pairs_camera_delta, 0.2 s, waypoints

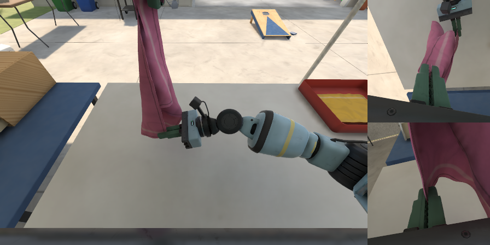R -69 37 469, -95 19 24, 0 -77 64, 2. L -45 -204 236, 1 43 90, -47 80 -38, 3. Base. Head 0 50. Camera 530, 0 -64 -77

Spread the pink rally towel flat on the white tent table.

R: position x=+5 y=-1 z=-2 rotation rx=+0.0 ry=+0.4 rz=-0.3 grip=-2 | L: position x=-1 y=+0 z=+0 rotation rx=+0.0 ry=-0.3 rz=-0.4 grip=-1
